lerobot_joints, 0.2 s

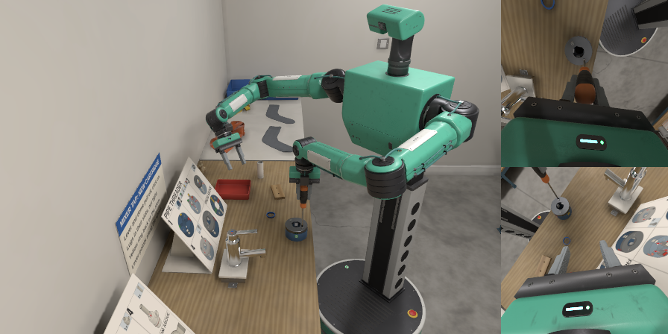R joints 50 74 -55 102 112 -75 -71, 523 -376 1123, 0 58 -81, 100 1 0, 60. L joints 85 5 -102 106 -98 79 -31, 413 -95 1062, 0 0 -100, -72 69 0, 29. Torso joints 821. Base. Camera 1274 736 1899, -51 -69 -51, -79 61 -4
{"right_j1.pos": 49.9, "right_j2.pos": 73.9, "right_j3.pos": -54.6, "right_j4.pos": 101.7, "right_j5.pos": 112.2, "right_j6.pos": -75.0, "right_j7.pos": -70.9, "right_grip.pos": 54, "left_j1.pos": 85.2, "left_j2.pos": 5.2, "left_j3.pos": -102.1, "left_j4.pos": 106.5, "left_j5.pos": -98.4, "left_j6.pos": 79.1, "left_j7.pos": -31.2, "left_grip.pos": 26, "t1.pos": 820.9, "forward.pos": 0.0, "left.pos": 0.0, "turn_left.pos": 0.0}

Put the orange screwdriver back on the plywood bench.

{"right_j1.pos": 49.9, "right_j2.pos": 73.9, "right_j3.pos": -54.6, "right_j4.pos": 101.8, "right_j5.pos": 112.1, "right_j6.pos": -74.9, "right_j7.pos": -70.9, "right_grip.pos": 54, "left_j1.pos": 86.6, "left_j2.pos": 8.2, "left_j3.pos": -99.3, "left_j4.pos": 109.8, "left_j5.pos": -97.3, "left_j6.pos": 79.2, "left_j7.pos": -24.3, "left_grip.pos": 0, "t1.pos": 821.1, "forward.pos": 0.0, "left.pos": 0.0, "turn_left.pos": 0.0}
